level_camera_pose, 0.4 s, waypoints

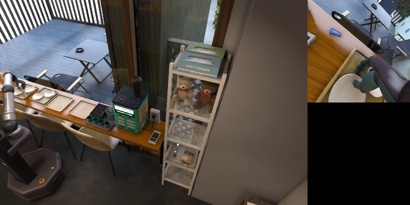R -1522 1449 1778, -9 97 -24, 36 26 90, 21, tips 15 29 124, 24 64 125, 6 65 125, -10 40 66, -21 39 60. Base. Camera 1474, 0 68 73, 100 0 0
R119862694491597476536526590021t500500500i500500500m500500500r500500500l500500500 B500500500

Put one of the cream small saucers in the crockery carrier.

R118861691491597476536526590023t500499500i500502500r500500499 B500499500
